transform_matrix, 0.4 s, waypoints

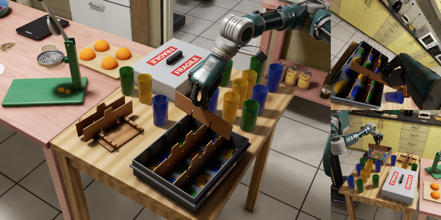R 444 -33 189, 9 6 -99, 27 96 8, 0, tips 14 40 124, 24 51 126, 4 52 124, -10 42 57, -20 38 54. Camera 130 726 832, 39 -67 -63, -87 -50 0
matrix: -0.958 0.273 0.088 0.444 0.278 0.959 0.057 -0.033 -0.069 0.079 -0.994 0.189; gripper: 0.000; thumb: 0.014 0.040 0.124; index: 0.024 0.051 0.126; middle: 0.004 0.052 0.124; ring: -0.010 0.042 0.057; little: -0.020 0.038 0.054

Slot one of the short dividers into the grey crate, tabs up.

matrix: -0.985 0.154 0.081 0.425 0.160 0.985 0.068 -0.039 -0.070 0.080 -0.994 0.164; thumb: 0.019 0.071 0.108; index: 0.018 0.032 0.117; middle: 0.005 0.040 0.118; ring: -0.010 0.041 0.057; little: -0.020 0.039 0.054
